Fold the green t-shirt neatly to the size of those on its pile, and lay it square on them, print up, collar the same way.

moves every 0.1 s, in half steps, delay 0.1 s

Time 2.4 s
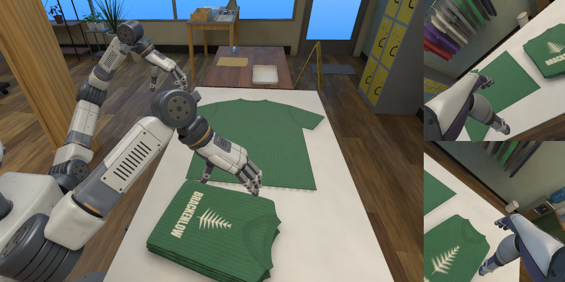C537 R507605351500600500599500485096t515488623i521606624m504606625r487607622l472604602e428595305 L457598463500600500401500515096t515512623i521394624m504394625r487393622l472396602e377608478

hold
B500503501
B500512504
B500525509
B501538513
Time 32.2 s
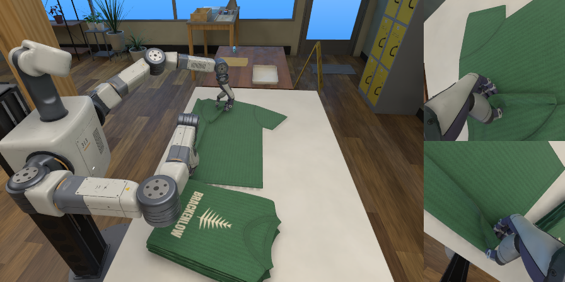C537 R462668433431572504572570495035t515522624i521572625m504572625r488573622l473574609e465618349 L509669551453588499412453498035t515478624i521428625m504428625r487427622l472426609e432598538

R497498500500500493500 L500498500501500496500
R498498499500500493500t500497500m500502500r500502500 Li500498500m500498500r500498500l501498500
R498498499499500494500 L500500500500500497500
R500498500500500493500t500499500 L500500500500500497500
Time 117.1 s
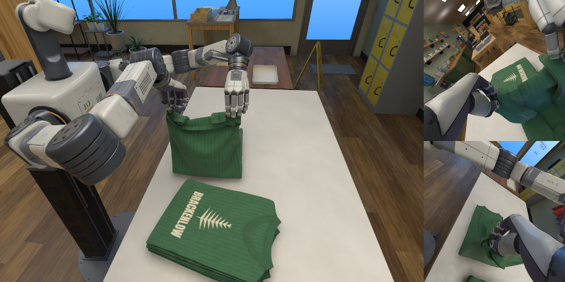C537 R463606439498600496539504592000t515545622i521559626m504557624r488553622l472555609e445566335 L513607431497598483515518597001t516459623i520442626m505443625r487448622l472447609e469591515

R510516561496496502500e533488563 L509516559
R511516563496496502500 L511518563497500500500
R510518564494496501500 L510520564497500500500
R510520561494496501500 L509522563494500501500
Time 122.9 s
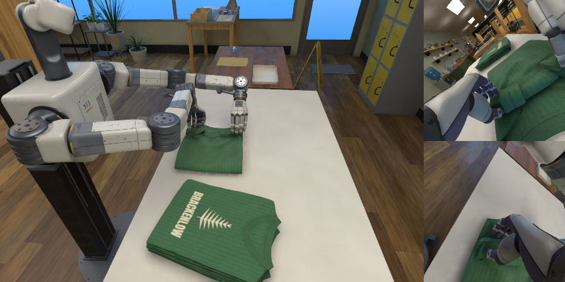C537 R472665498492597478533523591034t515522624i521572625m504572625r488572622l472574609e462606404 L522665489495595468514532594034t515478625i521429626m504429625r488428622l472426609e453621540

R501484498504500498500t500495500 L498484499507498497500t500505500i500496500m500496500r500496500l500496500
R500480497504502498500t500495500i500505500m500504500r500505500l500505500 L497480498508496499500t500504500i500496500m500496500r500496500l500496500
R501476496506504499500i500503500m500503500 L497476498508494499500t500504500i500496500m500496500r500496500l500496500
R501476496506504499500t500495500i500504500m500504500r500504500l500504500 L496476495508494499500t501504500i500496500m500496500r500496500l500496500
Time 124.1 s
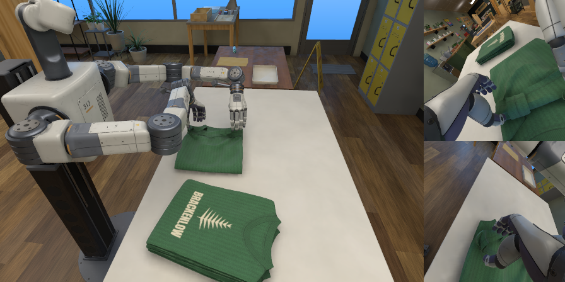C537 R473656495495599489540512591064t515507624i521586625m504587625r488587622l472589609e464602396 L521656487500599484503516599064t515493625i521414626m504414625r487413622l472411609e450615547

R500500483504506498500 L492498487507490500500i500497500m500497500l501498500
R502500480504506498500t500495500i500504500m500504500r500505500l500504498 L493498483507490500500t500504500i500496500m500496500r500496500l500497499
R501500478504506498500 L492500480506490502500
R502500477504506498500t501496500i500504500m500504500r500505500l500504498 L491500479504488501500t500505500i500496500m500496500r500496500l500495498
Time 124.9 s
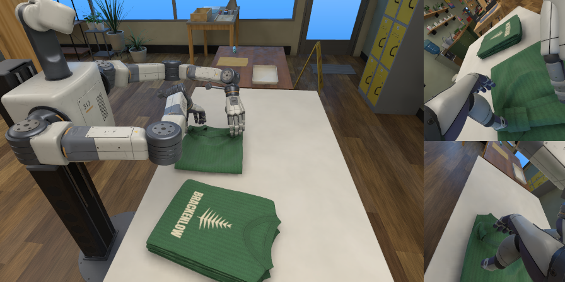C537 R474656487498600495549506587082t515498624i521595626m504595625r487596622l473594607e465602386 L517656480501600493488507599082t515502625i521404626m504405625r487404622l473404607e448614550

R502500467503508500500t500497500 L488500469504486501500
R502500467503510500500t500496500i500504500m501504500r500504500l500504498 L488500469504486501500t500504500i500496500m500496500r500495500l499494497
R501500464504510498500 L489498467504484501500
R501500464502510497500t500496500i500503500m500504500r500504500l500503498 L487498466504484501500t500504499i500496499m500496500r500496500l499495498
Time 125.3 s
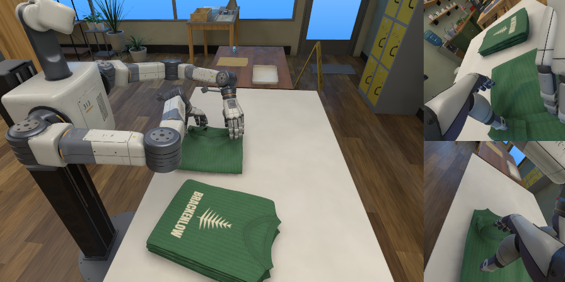C537 R474656481498600498554503584092t515493624i522601626m504600625r487601622l472600604e465603379 L515656474501600497478503598092t515507625i521399626m504400626r487399622l473402605e448613550

R501500461502510497500l500502499 L486500465504484501500
R501500464501510498500 L487500466502484501500
R500500476503506500500l500500501 L492500477502490501500
Rl500499500
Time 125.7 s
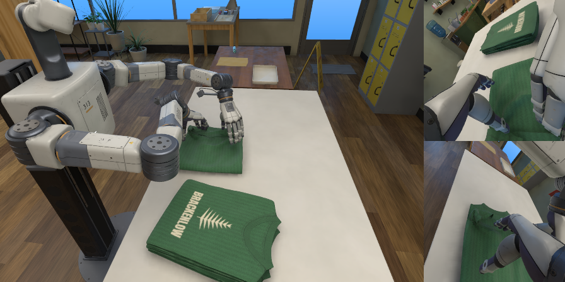C537 R474656474500600499560500580096t515490624i521601626m504603626r487604622l472603603e464603371 L513656468500600499468501595096t515510624i521396625m504397626r487396622l472398603e449612549

R500500500500500500500
hold
hold
R500512493 L499510494
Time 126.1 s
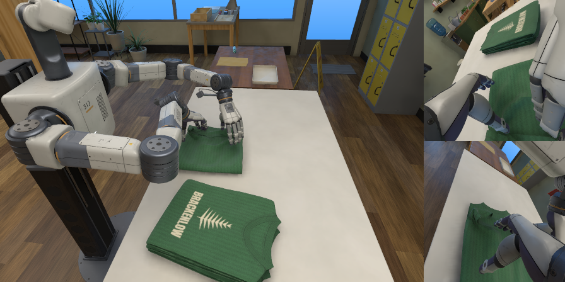C537 R474656473500600500560500580096t515490624i521601626m504603626r487604622l473599605e464603370 L512656467500600500467500594096t515510624i521396625m504397626r487396622l472397603e450612549

R498524486 L497522488
R497530483 L496530485
R498528486 L497528488
R500526493 L499526492
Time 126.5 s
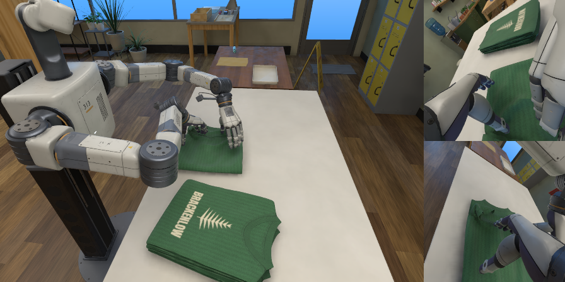C537 R474660471500600500560500580096t515490624i521601626m504603625r487604622l473599605e464605368 L512660465500600500467500594096t515510624i521396625m504397626r487396622l472397603e450613548

R498524496 L501524496
R501522498 L501522498
R500520500 L499522502
R500518503 L500520503
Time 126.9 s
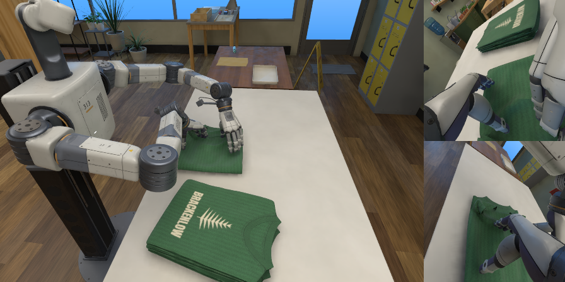C537 R474665470500600500560500580096t515490624i521601626m504603625r487604622l473599605e463608367 L512664464500600500467500594096t515510624i521396625m504397626r487396622l472397603e450615547

R499516504 L501516506
R503512507 L501510506
R501508508 L501506508
R502504514 L502504514
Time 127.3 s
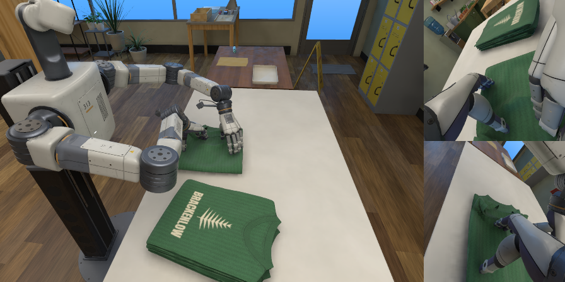C537 R474667471500600500560500580096t515490624i521601626m504603625r487604622l473599605e463610368 L512667465500600500467500594096t515510624i521396625m504397626r487396622l472397603e450617547

R503502517 L503504520
R504502525 L502504524
R504502528 L503502527
R505502531 L505502531
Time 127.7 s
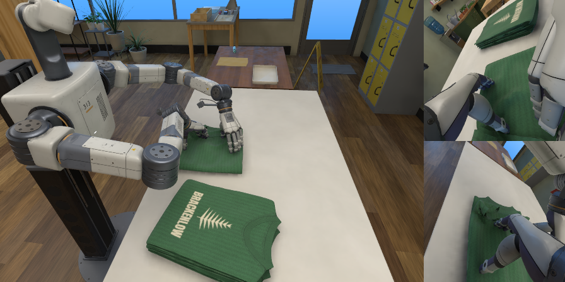C537 R475668475500600500560500580096t515490624i521601626m504603625r487604622l473599605e463610371 L513668469500600500467500594096t515510624i521396625m504397626r487396622l472397603e448617548

R505502531 L506502532
R504502532 L505502534
R504500532 L505500531
R505500534e499508532 L504500532
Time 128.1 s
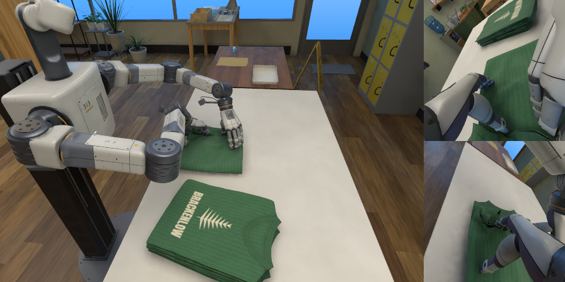C537 R475668481500600500560500580096t515490624i521601626m504603625r487604622l473600605e464611378 L514668475500600500467500594096t515510624i521396625m504396626r487396622l472397603e446617551

R506500532 L505502534
R505500534501498498500 L505502534
R504500535e495522531 L507502535
R506502536504498498500e492534529 L506502536
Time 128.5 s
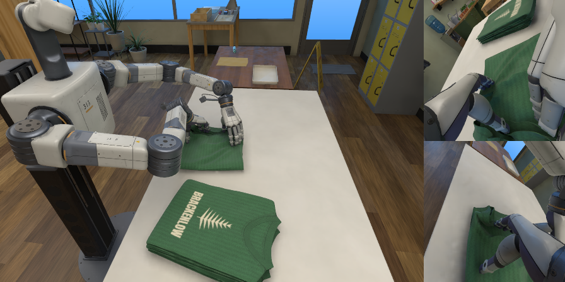C537 R476668487500600500560500580096t515490624i521601626m504603625r487604622l473600605e464612384 L514668481500600499467500594096t515510624i521396625m504396625r487396622l472397603e444616553

R505502538e492528531 L506502539
R506500536504500498500e495512531 L506500539
R505500538502500497500e495506534 L506500539
R506500536504498495500 L505502538
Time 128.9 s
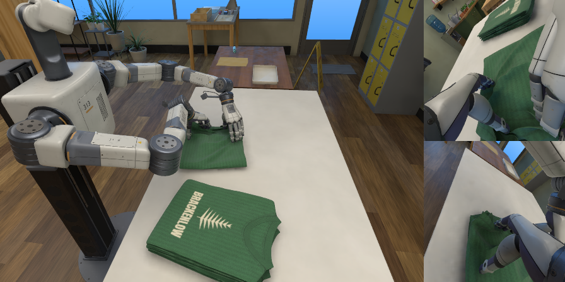C537 R478669495501600502559497581096t515490624i521601626m504603625r487604622l473600605e462616390 L516669489500600499467500594096t515510624i521396625m504396625r487396622l472397603e442616555

R505500538505498496500 L506502536
R507500537505498496500 L506500539501498498500
R506500539506498495500 L507498542
R505498544509498494500 L506500546503500500500
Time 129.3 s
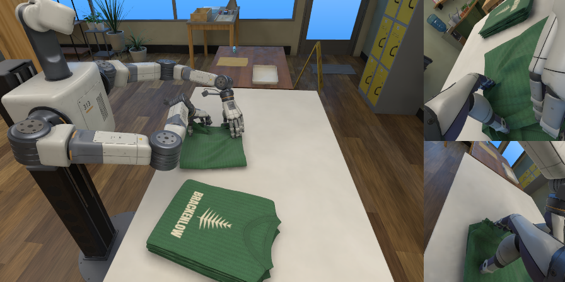C537 R479669502503600504558494581096t515490624i521601626m504603625r487604622l473600605e461617396 L517669496500600500467500594096t515510624i521396625m504396625r487396622l472397603e440616557

R504498545510498493500 L508500547503500502500
R507498545510496493500 L509500546505500504500
R507498545511496491500 L509500546
R505496544513496492500 L507500545504500501500
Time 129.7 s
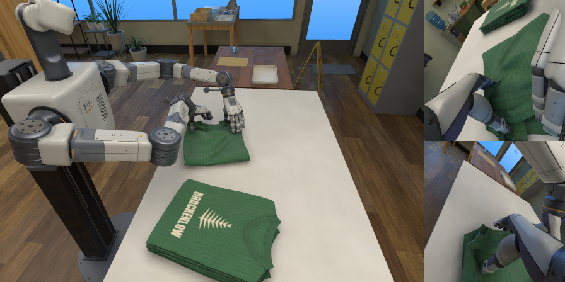C537 R480668512508599512555486582096t515490623i521601626m504603625r487604622l472600604e460618402 L518669506499600502467498594096t515510624i521396625m504396625r487396622l472397603e438615559

R505494541513498492500 L507498545506500502500
R504494535510498493500 L506498539
R503494530509498494500 L505498534504500501500
R504494522508498496500 L504500528
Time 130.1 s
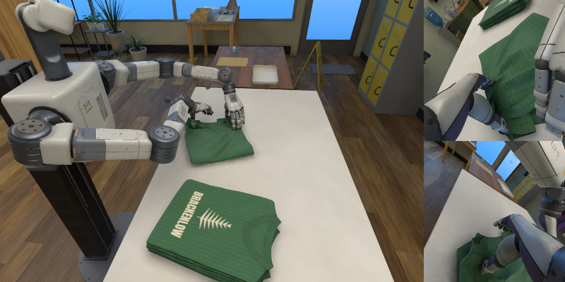C537 R481667520513597519553477582096t515490623i521601626m504603625r487604622l472600604e458620407 L519668514498600505467495594096t515510624i521396625m504396625r487396622l472397603e438614559

R502492514505498496500 L505498521503500500500
R503488507504500498500 L502494514m500501499
R500482503 L501486508
R500476497500500500500 L503476507502502501500
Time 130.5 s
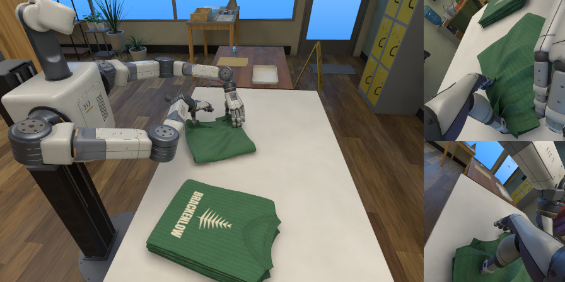C537 R482665522515596523552473581096t515490623i521601626m504603625r487604622l472601604e457620409 L520668518498600506467494594096t515510624i521396625m504396625r487396622l472397603e438613560

R499470494497500500500e505486496 L504466505500504500500m500499500
R500462490496500502500e507480493 L503458502500504500500m500499501
R498462486495500504500e509478491 L502458501500504500500
R498474489 L500472500
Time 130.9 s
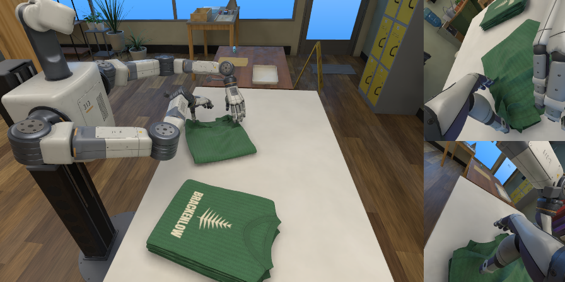C537 R482659521514597521552475581096t515490623i521601626m504603625r487604622l472601604e458617408 L521661519498600506469493595096t515510624i521396625m504396625r487396622l472397603e438611560

L500490500
hold
hold
hold
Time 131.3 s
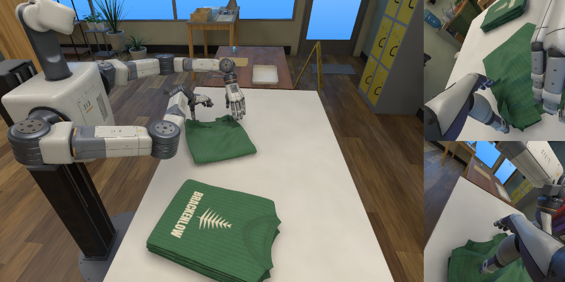C537 R481656520513597520552476582096t515490623i521601626m504603625r487604622l472601604e459615407 L521658519498600507470493595096t515510624i521396625m504396626r487396622l472397603e439610560

R497498490499506502500 L503496492t500499501i500501501m500501500r500501500
R497494480496512502500t500501501i500501500m500499500r500499499l500501500 L505492484500502500500t500497501i500503501m500499500r500502500l500501501
R498490472496518502500 L505488479t500498501i500502501m500502500
R495488469496520502500t500503501m500501500r500498500l500499500 L505488476500502500500m500499500r500502500
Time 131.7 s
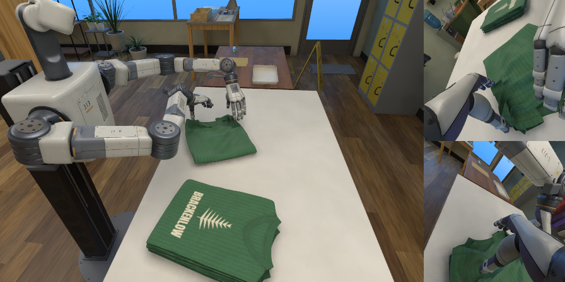C537 R481656518513597518557478579096t515490624i521602626m504603625r487603622l472601604e460615406 L521657518498600506471493595096t515508624i521399626m504396626r487397622l472398603e440610559

R495488466495522504500t500508502i499499500m500499500 L505490476500502500500t500494501i499500500m500502500
R495488466495522504500t500503500i500498500m500497500r500498500l499500500 L506490475500504500500t500499500i500502500m500503500r500502500l500501500
R497490463495524504500t500506501i500497501m500498500l500500501 L507490473t500496501m500501500
R495490462496524505500t500499499i500498500m500497500r500498500l500499501 L508488471502502501500t500489501i500505501m500503500r500502500l500501500
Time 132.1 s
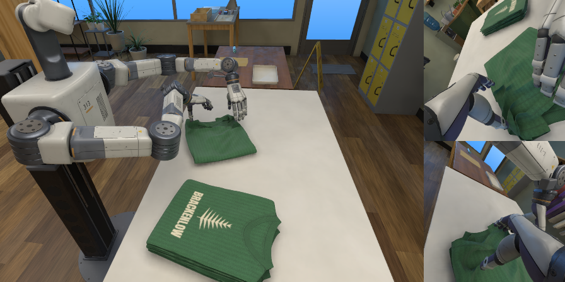C537 R480654511513598513568481570089t515496625i521600626m504601625r487601622l472601604e461613404 L522655513498600506473493596090t515505625i521401626m504399625r487399622l472401605e442609557

R495492459495526506500t500505501i500496501e507482487 L507490470502502501500t500498500i499500500m500501500
R496492458495528506500t500499499i500499499m500497500r500497500l500498501e508470489 L508490469500504500500t500493501i500504501m500503500r500502500l500499499
R496492458495530506500i500504498r500498500e507472490 L506492467500504500500t500504499i500499499m500501500
R495492456495530506500t500499499i500506498m500497500r500497500l500498501 L508492469500504500500t500494500i500503500m500503500r500503500l499499499
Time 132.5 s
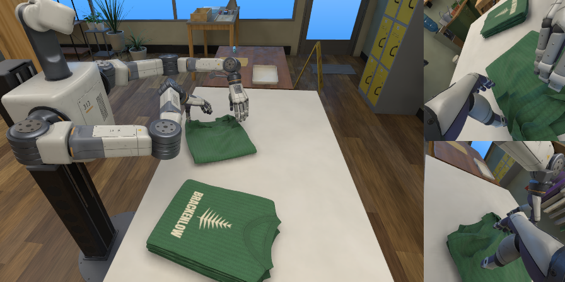C537 R479652502512599509581486557082t515498625i521594628m504598625r487598622l472599605e462610401 L524653507498600507474493596081t515498626i521404627m504401625r488401622l473405607e445609554

R495494456495530506500i500505498l500498501 L507492466502504501500t500505499i500497499m500501500
R497494456495530506500t500502500i500499498m500497500r500497500l500497501 L509492467t500495500i500502500m500503500r500503500l499498499
R497494456494532508500t500507501i500505499m500499500l500498501 L507494466500504500500t500504499i500502499m500504500
R496496455496534509500t500503500i500505498m500497500r500497500l500498501 L507496466500504500500t500497500i500502500m500501500r500503500l499499500
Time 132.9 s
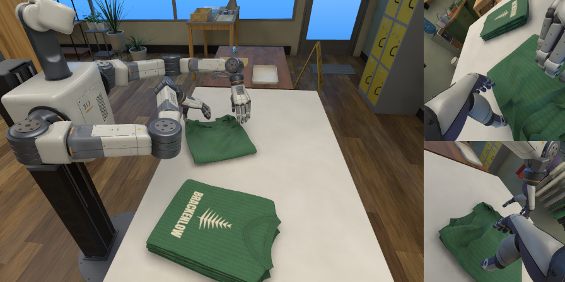C537 R478651494509600504592491539081t515499624i521594627m504595625r488595622l472596607e463608399 L525652500498600508477492597078t515497625i521404626m504403625r488404622l473407608e449608551

R496496458497534508500i500500499e503488492 L507496466t500502499i500502500m500503500
R497498456497534508500t500500499i500492500m500496500r500497500l500497501e504480491 L509498467503502500500t500497500m500501500r500503500l500499500
R500498456498534506500t500501500i500496499l500498501e504480491 L510498465503504500500t500489501i500506501m500504500
R499498457500534507500t500503500i500497498m500497500r500497500l500498501e504478491 L509498464t500499500i500503500m500505500r500503500l500502501
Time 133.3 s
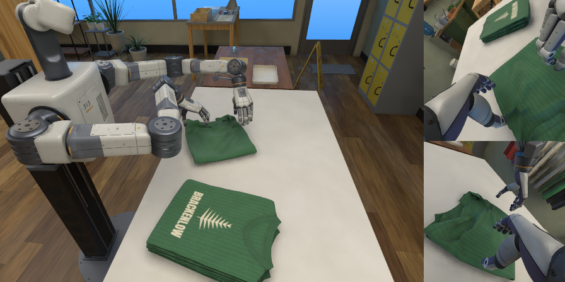C537 R477650485503600501599497517075t515502624i521592627m504592625r488592622l472593608e463606397 L527651494498600509479491597075t515496625i521407626m504406625r488407622l472407608e452608547

R498500459500534507500t500504500i500507499m500499500e503484492 L507498466502504501500
R499498460500534507500t500512500i500502500m500497500r500498500l500498501e503480492 L508500469t500503499i500500499m500504500r500503500l500503501
R498500462500536507500t500502500i500498499r500498500e503474492 L509500467500504500500i500502499
R501500461500536507500t499500500i500491499m500497500r500497500l500497501e503472492 L509500467500504500500t500496500i500501500r500503500l500502501
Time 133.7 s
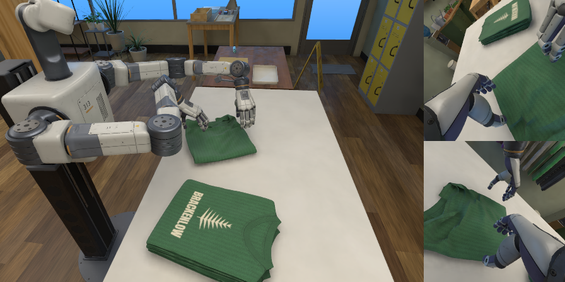C537 R477650477500600501600500496070t515507624i521596626m504590625r488590622l472592608e464602395 L528651488498599510481490598069t515495625i521410626m504411625r488410622l472409609e456608542

R501502461500534507500t500502500i500501500e503480490 L506500467503504500500t500498500i500503500m500502500
R503504462500534507500t500512500i500500501m500496500r500498500e502488487 L508502469t500495500i500504500m500502500r500503500l500503500
R501506464501534506500t500502500i500497500m500499500r500498500l500498500e501492491 L508506469503502500500t500499500m500503500
R503508465501534506500t500507500i500490500m500497500r500497500l500497500e501492491 L508510469502502501500t500495500i500503500r500503500l500502500
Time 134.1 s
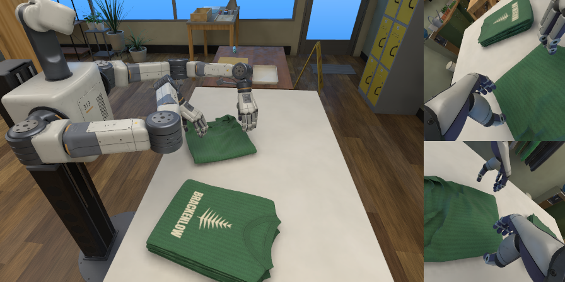C537 R477650470495600502596505472062t515512625i521592626m504586625r488587621l472589609e465598393 L530651481498599511483489598063t515492625i521414625m504413625r488413622l473412610e459608537

R505512466501534506500t500495500i500498499 L507512470502504501500t500499500m500502500l499499499e513498475
R507514466502534504500t500497500i500497500m500497500r500497500l500498500 L508514471t500494499i500504500m500502499r500503500l499499498
R508518469502534504500i500497500e501504488 L507514473501502498500t500500499i500502500m500502500l499497498
R507520470502532504500t500500499i500495500m500497500r500497500l500498500e501496488 L506520475503502500500t500494500i500504500m500503500r500502500l500500498
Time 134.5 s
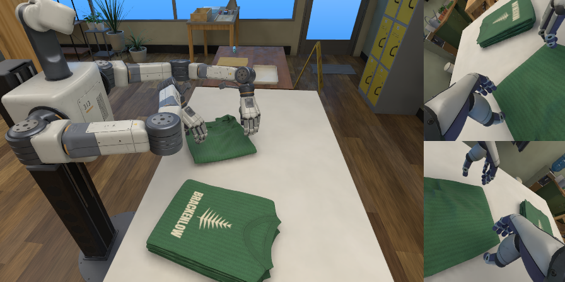C537 R478652463492600504586509451057t515513625i521586625m504584625r488584621l472586609e465598391 L532653476498599512485488598056t515488625i521417625m504416625r488416622l473416611e461607532

R508520471502530504500t500503500i500499500m500499500e501498488 L506518475t500501500i500501500
R508522471502530504500t501511499i500497499m500497499r500498500l500498500e501510486 L506520475502504501500t500500501m499500500r500502500l500502500
R508524471502530504500t500504500i500497500m500498500 L505522476t500501500i500501500m500502500
R509522474503528502500t500509499i500493499m500496499r500498500l500498500 L506520477503502500500i501500500m499500500r500503500l500502500
